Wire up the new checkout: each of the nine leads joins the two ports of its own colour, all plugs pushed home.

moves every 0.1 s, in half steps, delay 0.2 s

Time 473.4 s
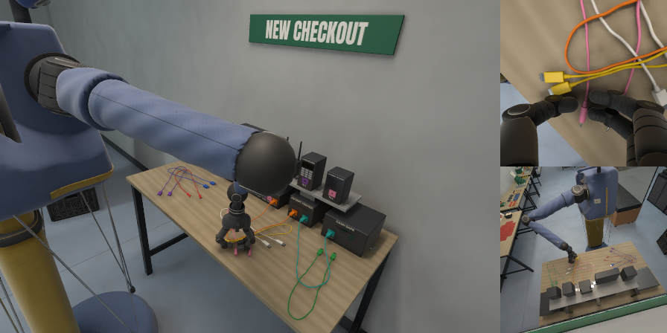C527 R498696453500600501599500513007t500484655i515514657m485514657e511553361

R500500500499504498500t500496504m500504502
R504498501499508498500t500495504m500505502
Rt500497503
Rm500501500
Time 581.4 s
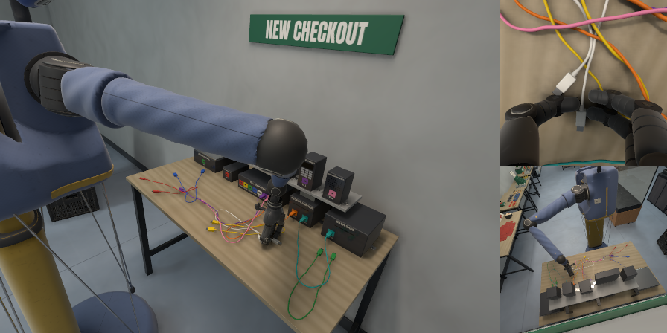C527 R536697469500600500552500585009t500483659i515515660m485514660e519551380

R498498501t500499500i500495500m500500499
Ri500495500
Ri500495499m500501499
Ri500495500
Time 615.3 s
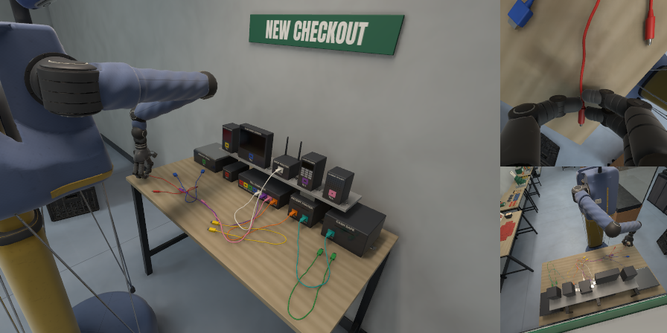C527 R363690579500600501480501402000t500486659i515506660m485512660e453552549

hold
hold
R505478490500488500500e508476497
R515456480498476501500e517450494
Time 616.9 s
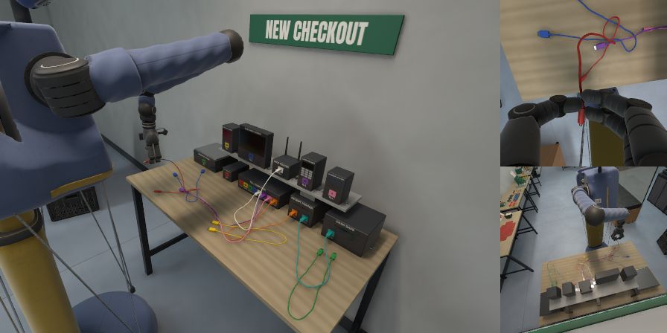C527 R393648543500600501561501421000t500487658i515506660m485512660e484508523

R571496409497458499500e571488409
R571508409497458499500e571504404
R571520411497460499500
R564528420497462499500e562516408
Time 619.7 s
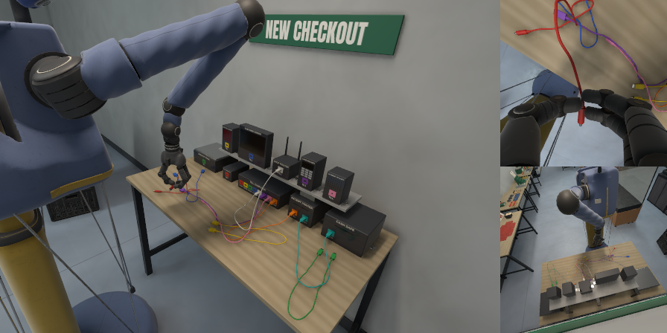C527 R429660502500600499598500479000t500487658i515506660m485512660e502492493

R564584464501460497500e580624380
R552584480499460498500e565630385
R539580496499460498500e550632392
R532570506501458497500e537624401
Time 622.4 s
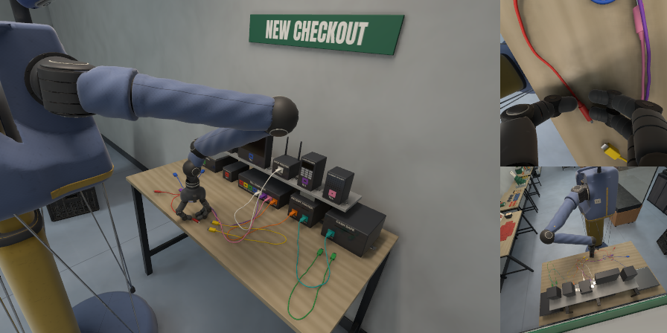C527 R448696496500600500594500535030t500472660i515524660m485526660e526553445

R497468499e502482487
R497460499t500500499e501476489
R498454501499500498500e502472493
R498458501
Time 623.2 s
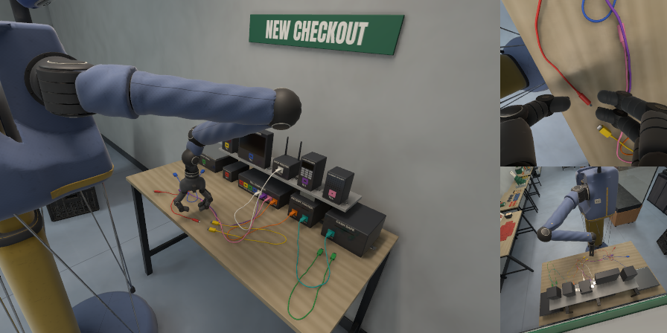C527 R448683496500600500594500535040t500468658i515531660m485531660e527546443

hold
R488488515500512500500
R479478532501526502500
R469470553501542502500
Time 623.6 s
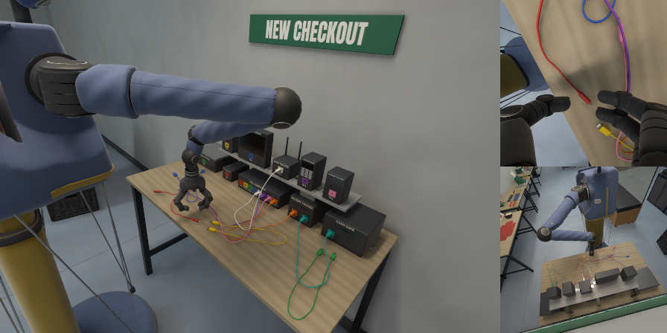C527 R448682497500600500594500535040t500468658i515531660m485531660e526546444

R461470566500558500500e487484580
R455478574500568500500
R452486577500572500500
R451494575500574500500
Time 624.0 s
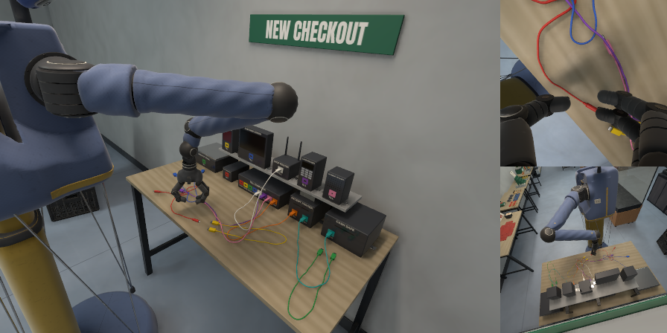C527 R441677509500600500600500499040t500468658i515531660m485531660e523543462

R454496577500576500500
R452498577500578500500e472514579
R452502577500576500500e467514578
R452504577502576499500e468520570
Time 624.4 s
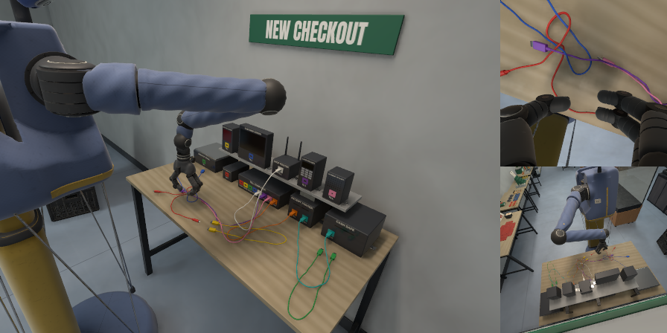C527 R432676525500600499584500446040t500468658i515531660m485531660e516546481

R454508577502576499500e467526564
R460518575502576499500
R465528571500576500500
R472532556501574502500
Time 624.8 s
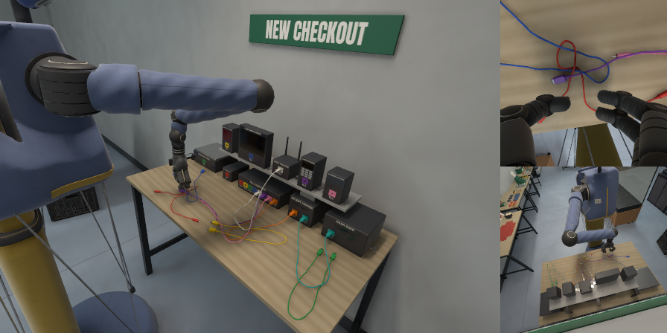C527 R422678542500600500541500409040t500468658i515531660m485531660e508551497

R484530539502574499500
R491522524502576499500e491532505
R492514513502574499500e491504511
R494506508502570499500e496482512
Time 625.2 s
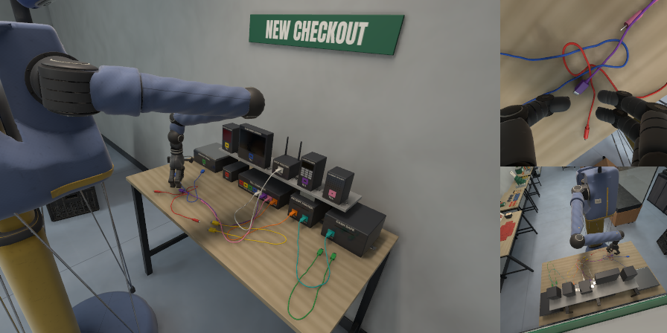C527 R417685554500600499485499401040t500468658i515531660m485531660e503560503

R497500503502562499500e499492503
R498498501500538500500
hold
R499498498500502500500
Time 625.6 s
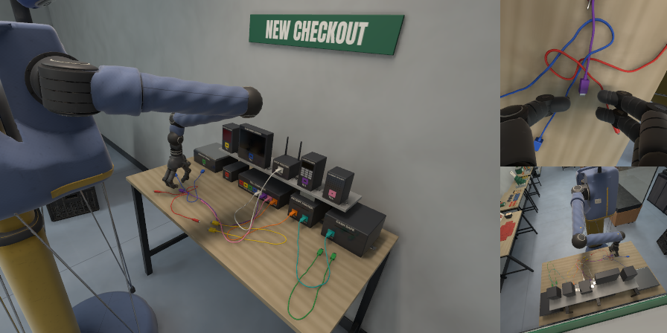C527 R417687555500600500440500420040t500468658i515531660m485531660e502559505

R497498499
hold
R498500501501498497500t500504500i500496500m500496500
R503506497508498493500t500505500i500495500m500495500
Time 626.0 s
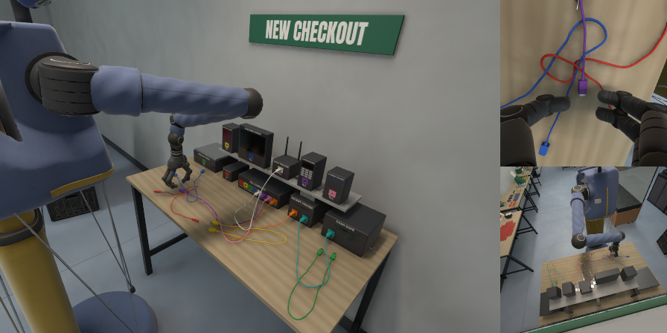C527 R417687555499600500438500421040t500468658i515531660m485531660e502559505

R506512494515498489500i500495500m500495500
R508516493518498485500t500503500i500495500m500495500
R509516495516498486500
R505518496511500490500t500502500
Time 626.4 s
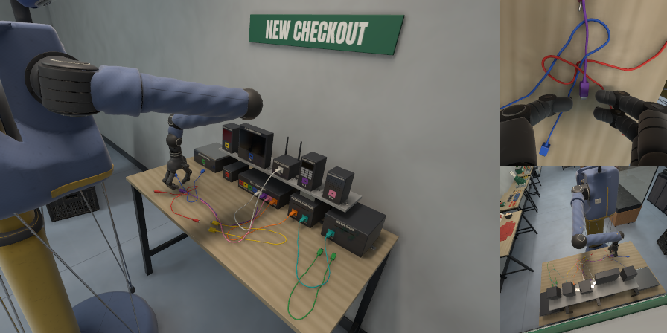C527 R418689554505600507440509421031t500473658i515526660m485526660e502561504

R499520498t500499500
R497518499t500504498i500496498m500496498
R498514501t500501500i500499500m500499500
R498510501t500504499i500497499m500496499
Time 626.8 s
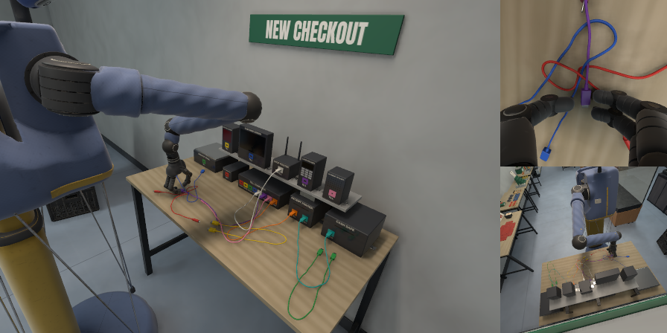C527 R420693554511598514440518422027t500474658i515523660m485523660e501564504

R496506499t500500501i500502501m500502501
hold
Rt500499501
hold
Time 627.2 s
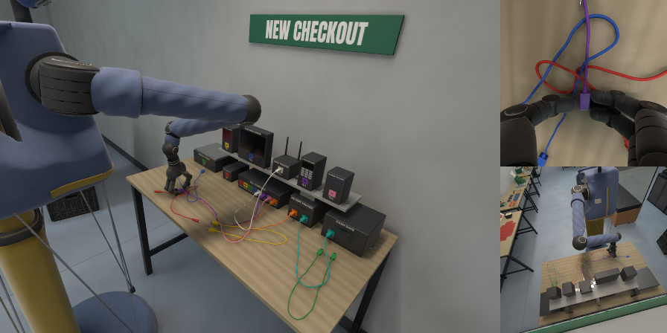C527 R420696554511598514440518422022t500477658i515521659m485521659e501565504

Ri500503501
hold
Ri500503502
Rt500505500i500497501m500495500
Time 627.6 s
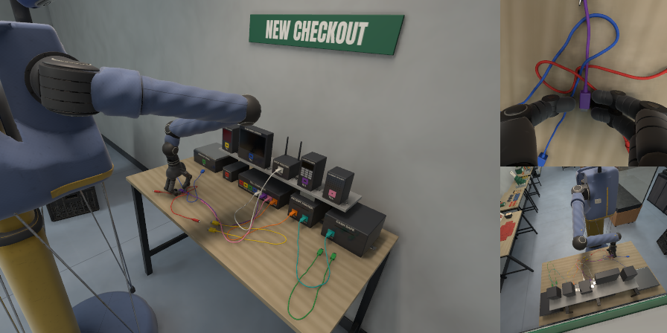C527 R420696554511598514440517422024t500476658i515522659m485523660e501565504

R499498498i500496501
Rt500505500i500496500
R498500501t500503500i500495500m500495500
Rt500503500i500495500m500495500
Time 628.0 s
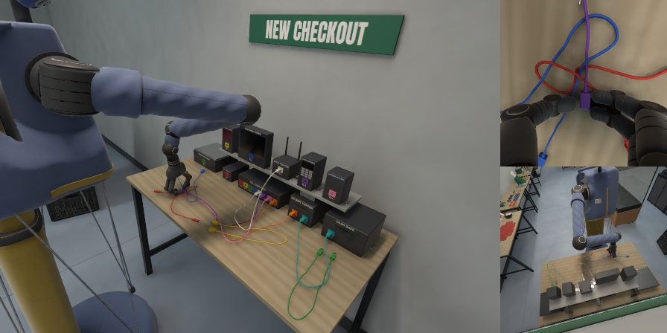C527 R420695554511598514440517422017t500480658i515520660m485519660e501565504

Rt500503500i500495500m500495500
Rt500498500i500499500m500501500
Rt500501499i500498499m500498499
Rt500504497i500497498m500496498
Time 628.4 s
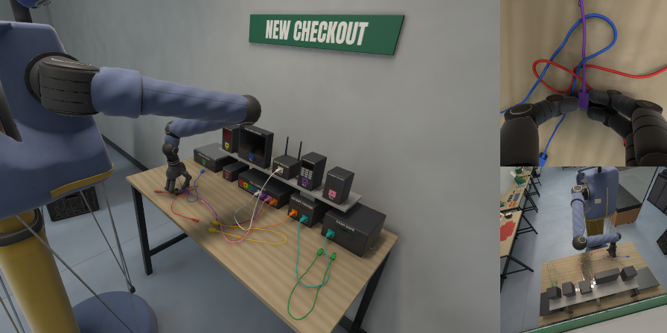C527 R420695554511598514440517422012t500482659i515516660m485516661e501565504

Rt500506497i500496498m500495498
hold
Rt500503499i500498499m500497499
R498496501
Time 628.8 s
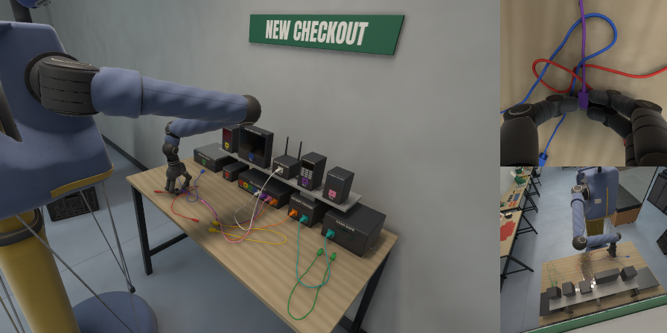C527 R420696554511598514440517422011t500482658i515516660m485516660e501565504

R498490501i500497499m500496498
R497484499500498500500
R495480497500494500500
R493480492500482500500t500504498i500496499m500496498e506480494
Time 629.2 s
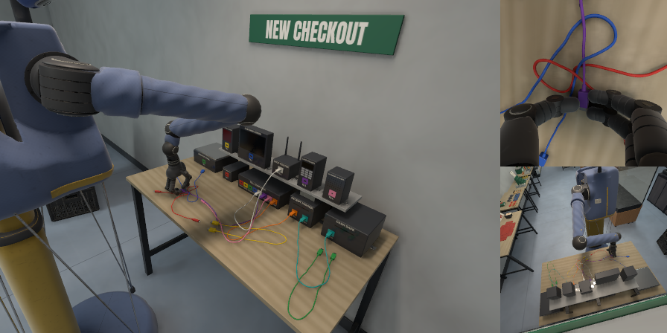C527 R420694554511598514441518421011t500482658i515515660m485515660e501564504

R489480485499464498500
R486482477499444498500
R488488470500430500500
R490492465498420501500
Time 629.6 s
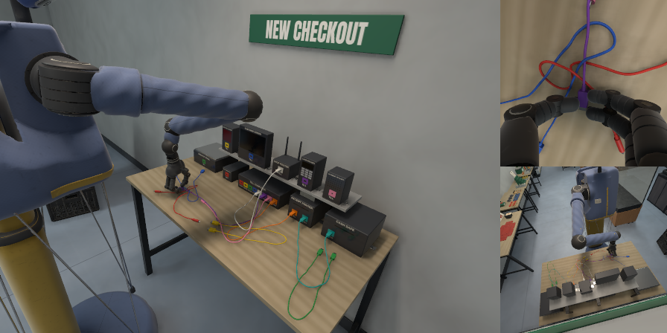C527 R418691552508598516457518411010t500482659i515515660m485515660e503560502

R496496463498420501500e535488442
R499498465500422500500e533486442
R503502465500420500500e530486444
R506506468498424501500e528490446
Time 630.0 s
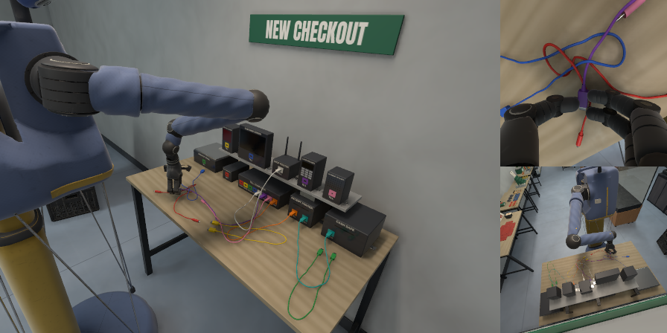C527 R417690544499599517513517402010t500482659i515515660m485515660e510557492

R509512476498438501500e521496457
R507516483501454502500e513498468
R503518491500476500500e510506480
R499516496500492500500
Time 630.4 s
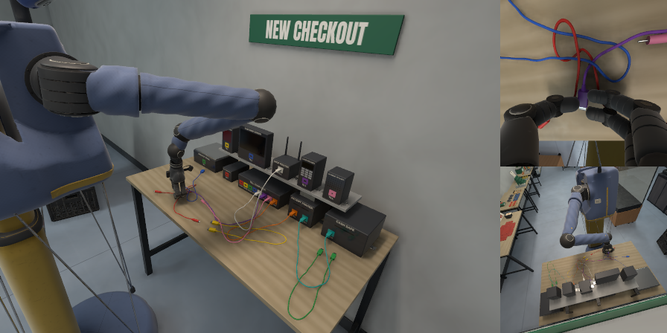C527 R419692538490599514559517421010t500482659i515515660m485515660e514556484

R497512499
R498506501
hold
hold
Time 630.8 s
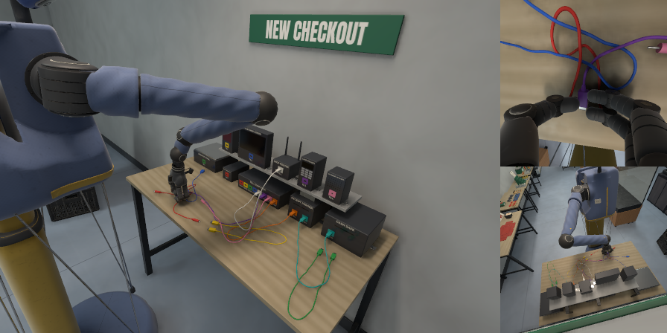C527 R419695537489598513565517426010t500482659i515515660m485515660e514558483

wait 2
Ri500498498m500497499
R498498501t500496500i500505500m500505500
Rt500489500i500513500m500513500
Rt500486502i500515501m500516501
hold
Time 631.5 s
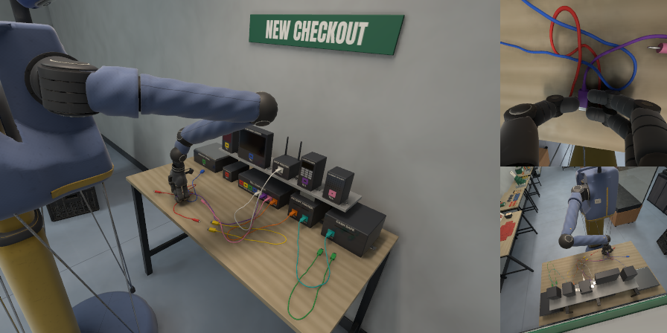C527 R419695537489598513565517426013t500481658i515517660m485516659e514558483

R496496501t500494500i500507500
R496490501t500493502i500499500m500499500
R497482499t500497501i500495499m500495499
R497474499t500503500i500491498m500492498
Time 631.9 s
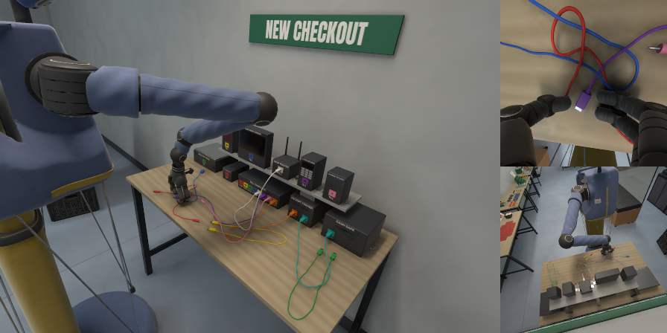C527 R419695537489598513565517426039t500468659i515530660m485530660e514557483

R494468502497502499500t500499499i500499500m500499500
R480466509492512496500t500502498i500506501m500505501
R460468518490522495500i500507501m500506501
R441476526487526492500e445482607
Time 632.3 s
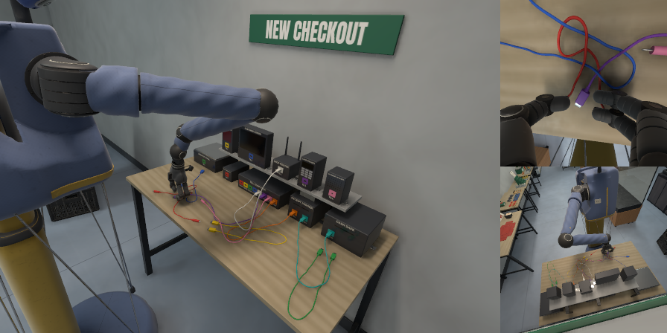C527 R419689538490599512563516424035t500467660i515524659m485525659e513553487

R430484525485528492500e431488616
R424494525486528490500
R423502522488528489500
R425506521492528494500
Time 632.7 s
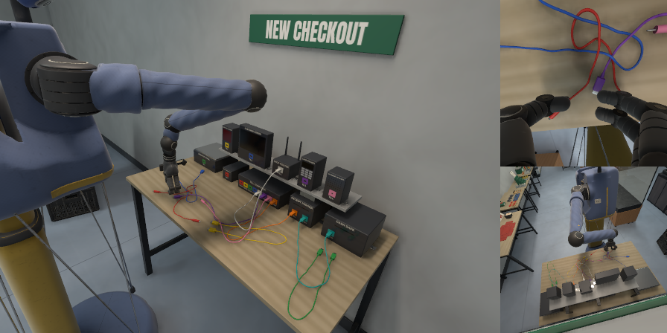C527 R406685542496600504547506412040t500468659i515530660m485530660e498551511

R426508518497530499500
R438508517500530500500
R449506513500530500500
R463504510500530500500
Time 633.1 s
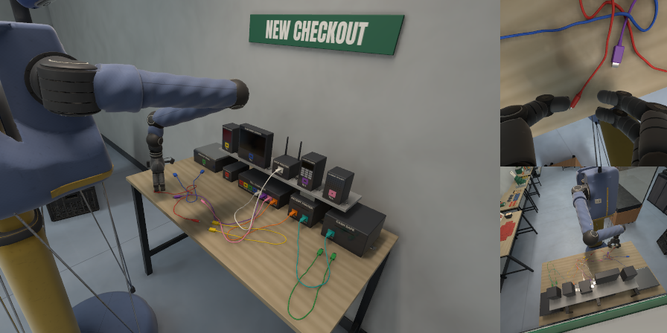C527 R391687547500600500527500404040t500468659i515530660m485530660e485557526

R473504509502530499500
R486502503502530499500
R494500500500528500500
R497498499500518500500
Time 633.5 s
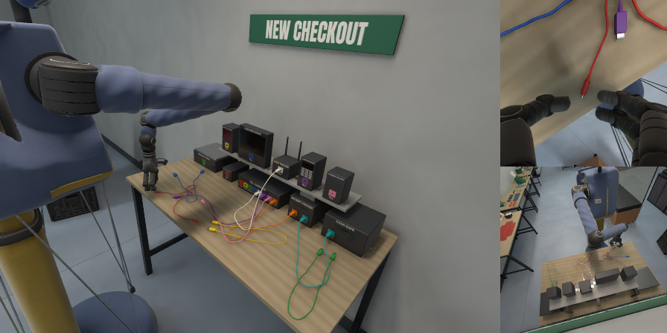C527 R384688549500600500504500400040t500468659i515530660m485530660e480561529

hold
hold
R496498501
hold
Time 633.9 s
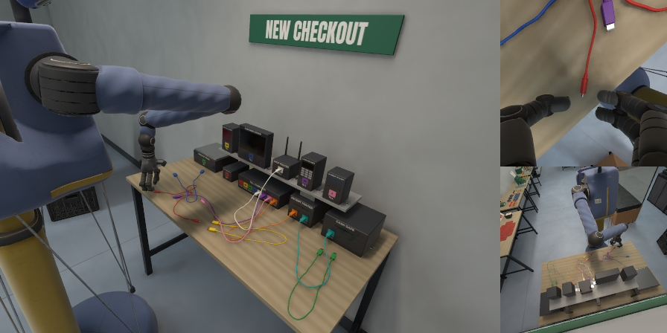C527 R384688548500600500493500400040t500468659i515530660m485530660e481562528

hold
R520506496500504500500t500508500i500492500m500491500e520494483
R540514493500508500500i500488500m500488500e535502465
R548516492500510500500e542506456
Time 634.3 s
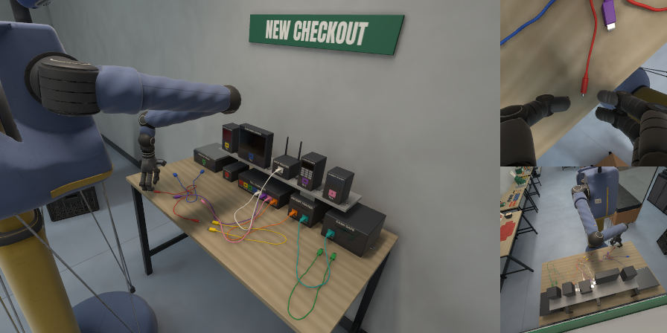C527 R385689548500600500492500400037t500469659i515529660m485529660e482561528

R544518494500510500500i500495500
R528520497i500498500
R508520499t500502500
R498518501t500503500
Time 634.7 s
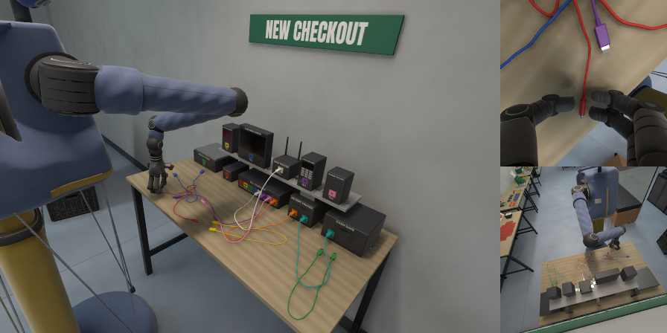C527 R395693547500600500486500401020t500476659i515519660m485519660e488563520

R496514499t500501499i500499499m500499499
R497510499t500503498i500496499m500497499
Rt500501500i500499500m500499500
Rt500503499i500498499m500498499
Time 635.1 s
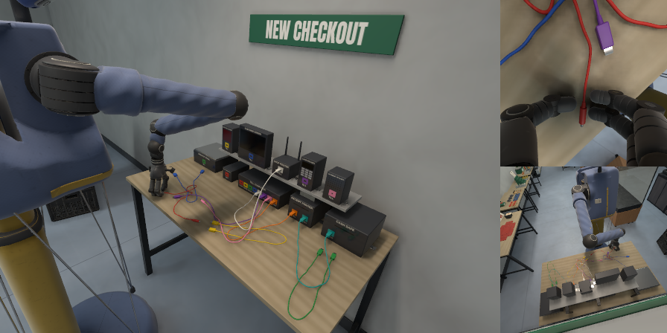C527 R395697547500600500486500401017t500478658i515518659m485518660e488566520

R498500501t500501501i500502501m500502501
hold
hold
Ri500502501m500502501
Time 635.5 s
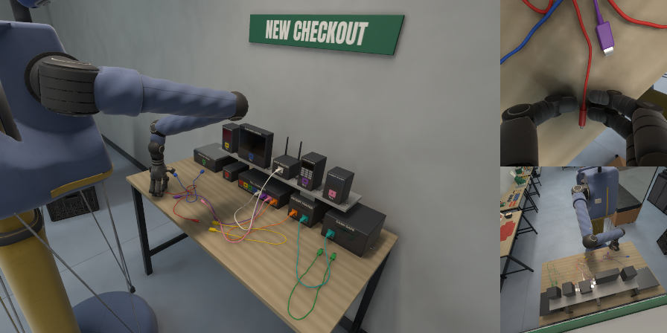C527 R395697547500600500486500401014t500480658i515517659m485517659e488566520

R496500499t500505501i500496501m500496501
R493500498
R493500498
R494500500t500504500i500495500m500495500
Rt500504500i500495500m500495500
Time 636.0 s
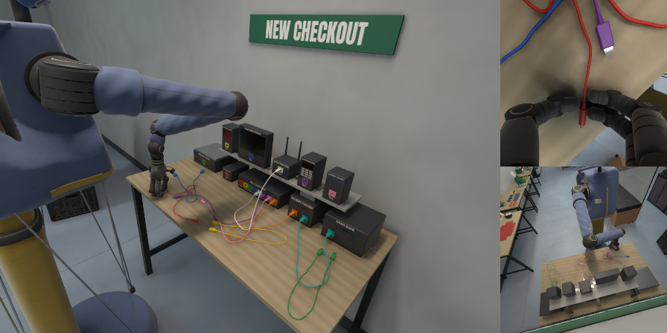C527 R394697547500600500486500401007t500484659i515514660m485514660e488566520

Rt500501500i500495500m500499500
Rt500498500i500495500m500501500
Ri500495500
Ri500495500
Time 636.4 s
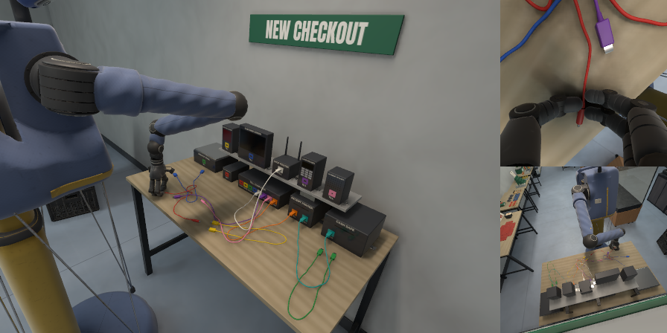C527 R394697547500600500486500401002t500486659i515510660m485512660e488566520

Ri500495500
Rt500502499i500499499m500499499
Rt500504498i500499498m500497499
hold
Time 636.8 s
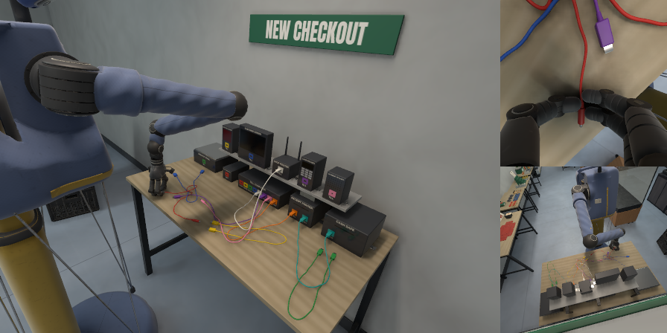C527 R394697547500600500486500401002t500484659i515505660m485513660e488566520

hold
R497498499t500504499i500498499m500497499
R497492499t500504498
R498484501
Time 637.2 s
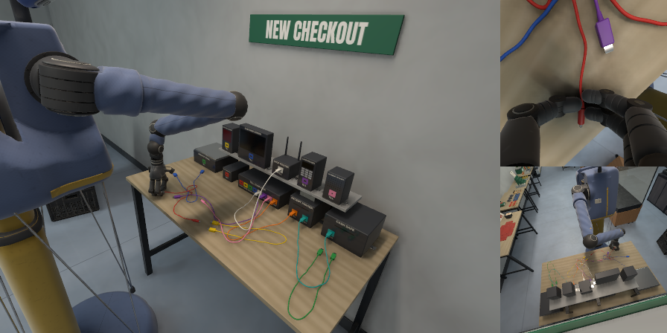C527 R394697547500600500486500401001t500486658i515506659m485512659e488566520

R498478501t500503499
R497476499
R497474499
R498478501
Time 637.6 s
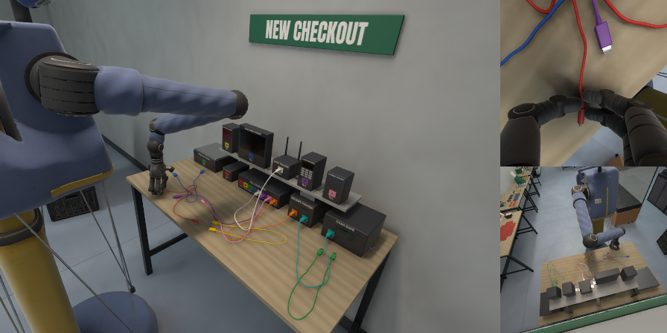C527 R394694547500600500486500401000t500486658i515506660m485512660e488563520

R496488501
hold
R497498499
hold
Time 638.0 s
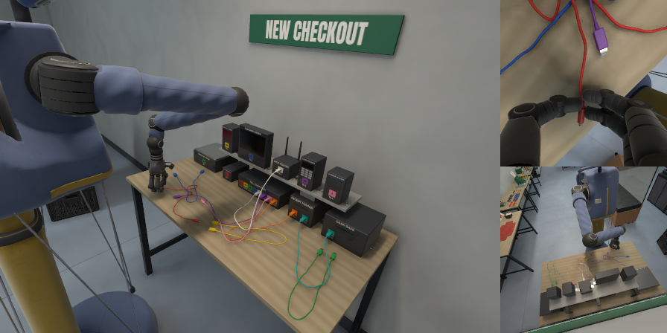C527 R394690547500600500486500401000t500486659i515507660m485512660e489562521

R501490502500508500500
R508470506500526500500
R516448509500540500500e522466484
R523428513500548500500e527450480
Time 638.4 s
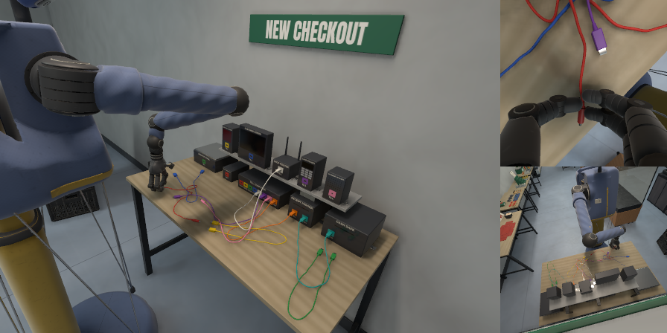C527 R395688548500600500478500403000t500487659i515507660m485512660e490560520

R533414516500548500500e528438476
R544402519500546500500
R555402520498546501500
R569406517498548501500
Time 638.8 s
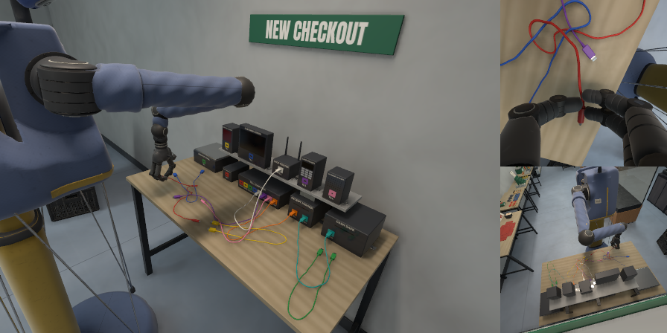C527 R403670551500600501445500416000t500487659i515507660m485512660e496547514

R582412517499548498500
R590424516499546498500e547444427
R597438514500546500500e540434425
R605462511500546500500e535430427
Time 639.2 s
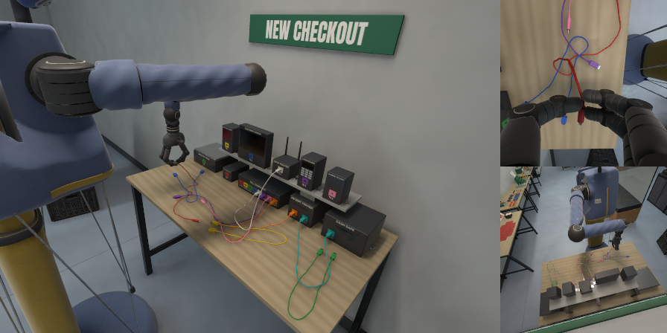C527 R420652555500600500419500441000t500487659i515507660m485512660e506533501

R608486508499546498500e530444433
R609516506499546498500e528466438
R604538509500546500500e525498447
R585564522500546500500e516540473
